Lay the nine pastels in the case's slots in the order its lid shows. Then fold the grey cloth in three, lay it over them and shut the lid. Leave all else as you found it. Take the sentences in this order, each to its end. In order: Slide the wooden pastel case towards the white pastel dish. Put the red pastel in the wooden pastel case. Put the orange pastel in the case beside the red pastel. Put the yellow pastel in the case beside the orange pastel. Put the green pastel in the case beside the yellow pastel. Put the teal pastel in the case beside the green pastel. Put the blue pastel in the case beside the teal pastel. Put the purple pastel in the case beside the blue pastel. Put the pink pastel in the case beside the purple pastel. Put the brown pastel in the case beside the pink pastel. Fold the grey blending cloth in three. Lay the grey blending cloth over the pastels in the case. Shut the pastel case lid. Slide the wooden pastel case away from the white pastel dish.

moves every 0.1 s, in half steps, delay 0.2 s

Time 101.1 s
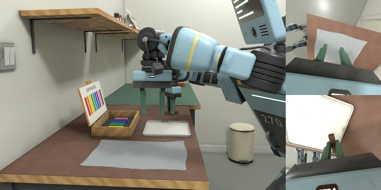C509 R528566565500600499464501593015e575527624 L508544444500600500400500510040e577510417

R384502545502528500500e459448468
R386504545500526502500e454446460
R386500545500526502500e450454454
R388500545502526502500
R390504543502526502500
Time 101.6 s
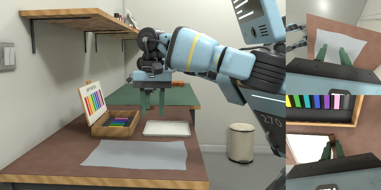C509 R495565577500600499490501600015e563513614 L508544444500600500400500510040e577510417

R406522538502522502500
R425540529502518502500
R453550518
R482552507500504502500
R498536504
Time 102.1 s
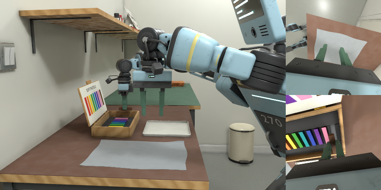C509 R473570585500600499508501600015e549511599 L508544444500600500400500510040e577510417

hold
hold
hold
hold
hold
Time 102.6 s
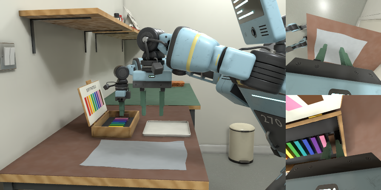C509 R472576585499600499509501600015e548513599 L508544444500600500400500510040e577510417

hold
R500504498502500498500
R500510498
R500512500500502498500
R500512500
R500512500500500500500
R500512500
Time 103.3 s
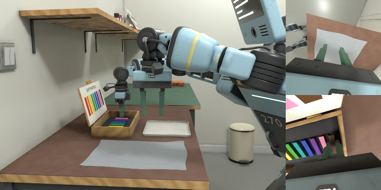C509 R472579585501600500510500600015e547514598 L508544444500600500400500510040e577510417

R500508500
hold
hold
R500500500500500500505
hold
hold
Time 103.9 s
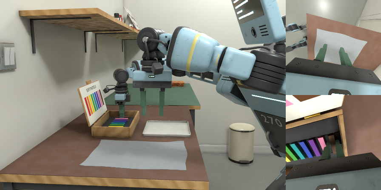C509 R472580585500600500509500600015e547514598 L508544444500600500400500510040e577510417

hold
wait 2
R500476500 L524510499500498500500
R500450498500500500503 L550522498500496500500
R513436485500492500500 L568530493500496500500
R525432469500484500500 L578534494500496500500e528508413
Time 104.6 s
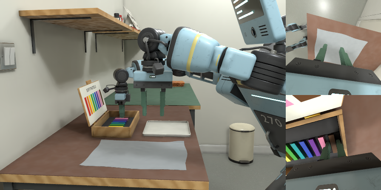C509 R472575585500600500509500600023e548512598 L513546444500600500400500508040e578512409

R542444450500474500503 L588540494500494500500e536498416
R567470425500460500500 L598542492502492498500e538506420
R584492406500450498500 L602544493502492498500e537518426
R589500400500448498500 L600546493500494498500e537522434
R589504400498448498504 L592544494500494498500e532518447
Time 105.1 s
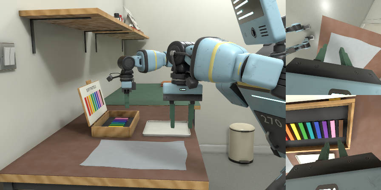C509 R484563572500600500484500599026e555507604 L534555443499600500400499503040e588514386

R591504400498448498500 L578536496
R591502398498446498503 L554522496500496498500
R589500398498446498500 L524510499
R589502400498448498500
R589504400498446498500
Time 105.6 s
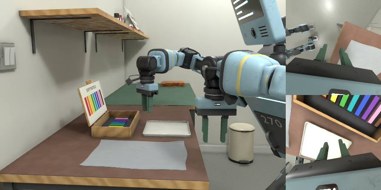C509 R512564542500600501434500575033e557504604 L554564442499600499400499499040e594518377

R589504398498446498504e472470451
R589502398498448498500e467468438
R589502400500448498503e467464426
R589504400500446498500e468464412
R585504402498448498500e470468409
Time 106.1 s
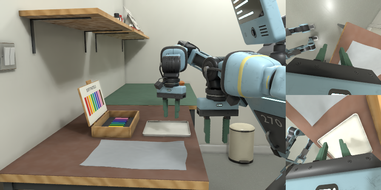C509 R534564517500600501408500539040e550494589 L554564442500600499400500499040e594518377

R576502409498454498500e474474411
R559502433498466498500e477492431
R530502465498484498500e485504467
L500500500
hold
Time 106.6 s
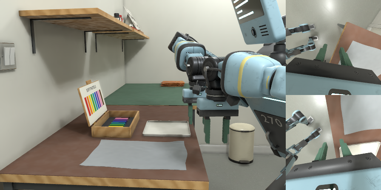C509 R553564496500600501400500499040e544489569 L554565442500600500400500499040e594518377

hold
hold
hold
B507500497
B520500491
B535499484
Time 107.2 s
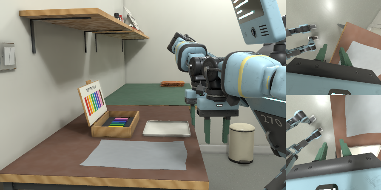C509 R553564495501600500400501499040e543490569 L554565442500600499400500499040e593518377

B548498479
B555498476
B557498474
B555498475
B549498478
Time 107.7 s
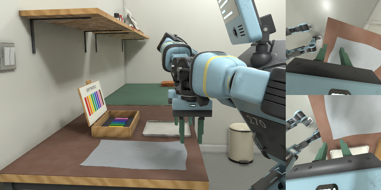C509 R531565496501600500400501506040e525490571 L528565442500600499400500506040e559518374

B538499483
B524500489
B509500495
hold
hold
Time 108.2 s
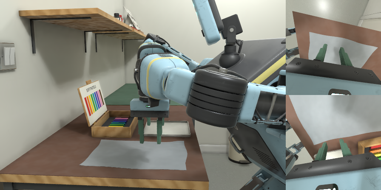C509 R510565497501600500401501513040e512490572 L504565444500600500401500513040e535518374

hold
hold
hold
hold
R502524500e486520499 L500524500
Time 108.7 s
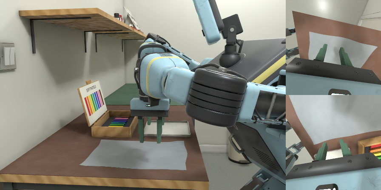C509 R512565497501600500401501513040e513490572 L505565445500600500401500513040e535518375

R504548500e474540497 L500548502
R504560498500498500500e470548495 L498560502
R504560498e470554497 L498560502
R502552500e476546497 L500552500502498500500
R502540500 L500540502
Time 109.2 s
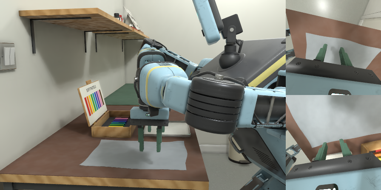C509 R512575497501600500401501512040e506500571 L505575445500600499401500513040e534524374

R502528500e490520498 L500528500500500500500
R502520500e492520500 L500520500
R500510500e496510502
Re498504502
L500500500
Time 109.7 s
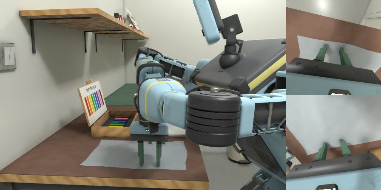C509 R513583497500600500401500513040e504505570 L505584445500600500401500512040e534528374

hold
hold
L500504500
L498506500
hold
hold
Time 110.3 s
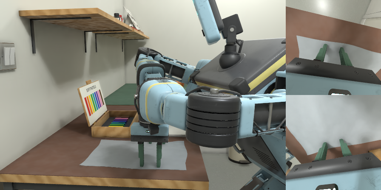C509 R513583497500600500401500513040e504505570 L505584445500600500401500512041e534528374

L500506500
R498504500500500500492 L498508500500500500492
hold
R498504500500500500492 L496508500500500500490
R496504500 L496508500500500500490
R494504502500500500492 L496508500500500500494
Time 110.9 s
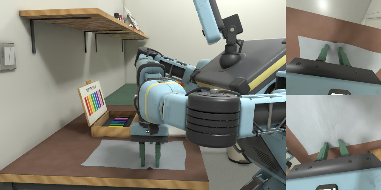C509 R513583497500600500401500513026e504505570 L505584445501600500401501512024e534528374

L494508500
R496504502500500500493 L494508500500500500492
R494504502
R494504502500500500494 L496508500502500500494
R494504502500500500494 L494508500502500502494
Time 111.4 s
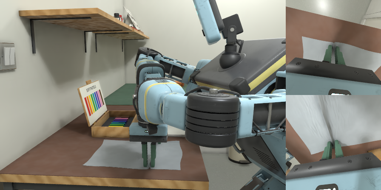C509 R512583497500600500401500512011e504505571 L504584445501600499401501512012e534528374

L494508500
L494508500500500500500
hold
hold
hold
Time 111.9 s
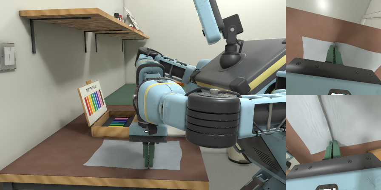C509 R512583497500600500401500512002e504505571 L504584445501600500401501512003e534528374

R490486502 L490488502
R482464503 L482468501
R474446503 L474448505500500502495
R468440505e513484515 L466440504
R456442506e511490515 L458440506
R446448508e510490510 L448448508
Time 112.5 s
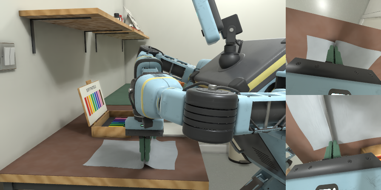C509 R506573498500600500401500512002e506502574 L498574446500600500401500512002e533523377

R436464507e504498506 L434464509
R426482509 L425482511
R421500510 L423500513
R423510511 L423510511e480498551
R425518511 L425518511
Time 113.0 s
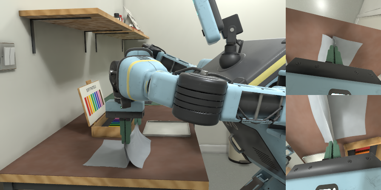C509 R488565500501600500401501512002e507502575 L480566448500600500401500512002e528520388

R430522509 L427522511
R436528507 L434530509
R446532508 L444534507
R458536506 L458538506
R470536505 L468538505
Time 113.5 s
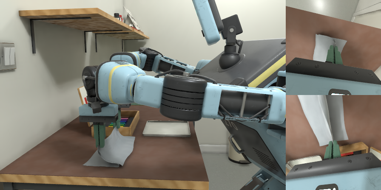C509 R470571502501600500401501512002e503507571 L462573450500600500401500512002e523524403

R478536503 L476536503
R482532501e490522494 L482532503
R490520502e496516502 L490520502
R498506500500500502500
hold
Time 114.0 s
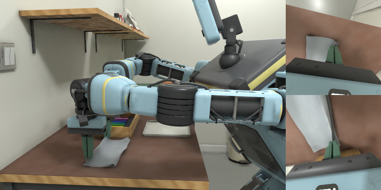C509 R464580503501600500401501512002e501512570 L456581451500600500401500512002e521528410

R500498500
hold
R500500500500500500540 L500500500500500500540
hold
hold
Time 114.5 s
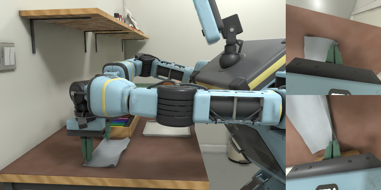C509 R464580503500600500401500512008e501512570 L456581451500600500401500512010e521528410

hold
hold
hold
R500494500 L500496500
R500476500 L500478500
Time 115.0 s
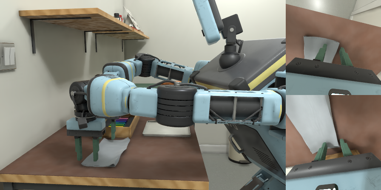C509 R464580503500600500401500512042e501512570 L456581451500600500401500512042e521528410

R502456500 L502456500
R512448499 L512446499
R526450497 L526450495e505468474
R548468492 L550468492e508476448
R566488491 L569488489e515488429
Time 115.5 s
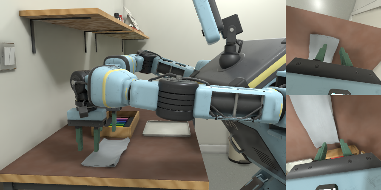C509 R466569503499600500401499512042e503507571 L459571451500600500401500512042e522523407

R566498491 L569500489
R554502492500500498500 L554502492500500498500
R530504497 L530504497
hold
L500502500
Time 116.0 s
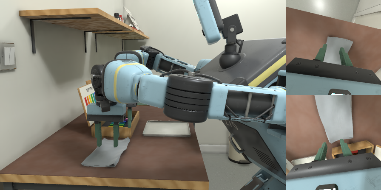C509 R481568501500600500401500512042e506503574 L473569449500600500401500512042e526521393

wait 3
L500500500
hold
hold
R504518498 L502520498
R510540498500500500497e492522502 L504540498500502500500
R512550501500502500500 L506550498
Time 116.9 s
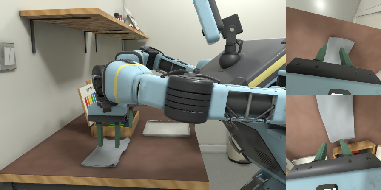C509 R481568501500600500401500512042e505504574 L473570449500600500401500512042e526522392

R510550502 L506550498
R508540500 L504540498
R504528500 L502528500
R500518500 L500520500
R500516500 L500516500
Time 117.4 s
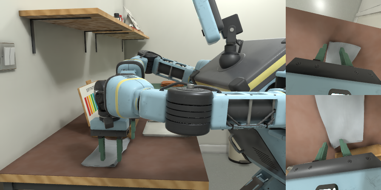C509 R484581501500600500401500513039e504509574 L475582448500600500401500513042e526529391

hold
hold
hold
hold
R500504500 L500506500
R500506500500500500493 L500506500500502500491
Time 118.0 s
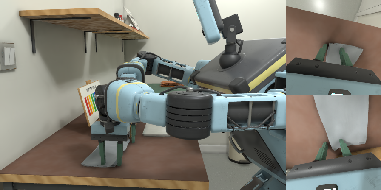C509 R484583501500600500401500513039e503510574 L475584448500600500401500513042e526530391

R498506500
R498506500500500498487 L498506500500500498489
R498506502
R500506502500500498490 L500506500500500498490
R498506502500500500490 L498506500500500498490
R498506500500500498494 L498506502500500498494
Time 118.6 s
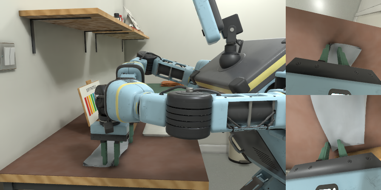C509 R483583501499600500401499513019e503510574 L474584448499600500401499513020e526530391

L498506502e500498502
R496506502500500500494 L498506500500500498494e500496502
R494506502500500500494 L496506500500500498494
L496508502
hold
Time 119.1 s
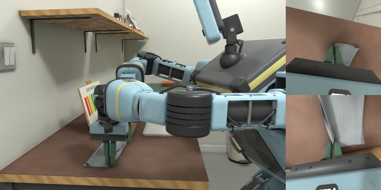C509 R483582501499600500401499513005e503510573 L474584448500600500401500513003e525529391

R494512504 L498506500500500500500
hold
hold
R498512502
hold
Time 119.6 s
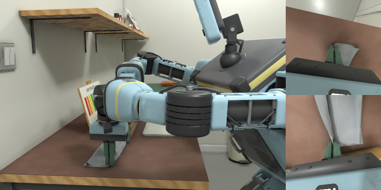C509 R482583501500600500401500513003e503510573 L474584448500600500401500513003e525529391

hold
R498490502500500500500 L498488500
R498468502 L496468500500500502500
R494446502500500506500e510482506 L494444500500498506500
R492430502501498512500 L494430500502498510500
R490422502501496514500 L490422502501498514500e508454494
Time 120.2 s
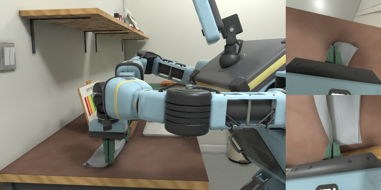C509 R481576501498600500401498513003e505507574 L473577448498600500401498513003e526526391

R488418501501496514500 L488418501501496516500
R488418501501498514500 L488418501501496516500
R486418503503498516500 L486420503501496518500
R479420513503496518500 L481422513501496518500
R471428527503494520500e521480521 L479428527501496518500e507458524
